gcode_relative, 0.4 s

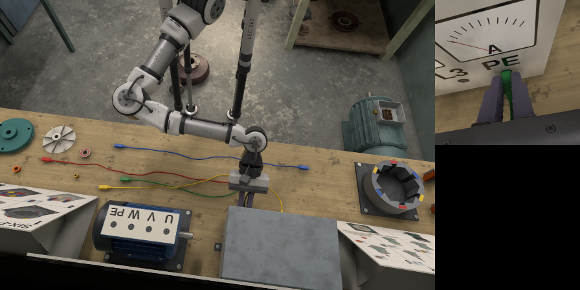R 758 196 54, 72 1 -69, 0 -100 -1, 12. Camera 966 106 854, -46 -2 -89, -12 99 4

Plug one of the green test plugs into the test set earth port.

G91 G1 X0.0 Y0.8 Z-1.5 A-0.2 B-2.5 C-0.1 S6.4
